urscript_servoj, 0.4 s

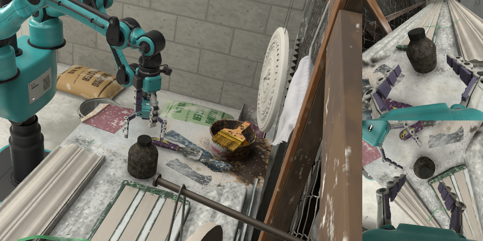R joints 12 49 98 0 90 119, 711 -322 230, 0 0 -100, 75 -66 0, 88. L joints -19 67 144 65 55 105, 692 -256 88, 30 -89 -34, -95 -32 0, 116. Torso joints 158. Camera 1082 -1419 994, -18 81 -55, 95 30 12
servoj([0.2068, 0.8578, 1.7153, -0.0016, 1.5653, 2.0826]) # right
rq_move(61) # right
servoj([-0.3391, 1.1705, 2.5139, 1.1429, 0.9545, 1.8295]) # left
rq_move(0) # left
set_torso([0.158])

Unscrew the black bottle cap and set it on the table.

servoj([0.2089, 0.8858, 1.7684, -0.0010, 1.5673, 2.4084]) # right
rq_move(79) # right
servoj([-0.4148, 1.3067, 2.4082, 1.1190, 0.8841, 1.8687]) # left
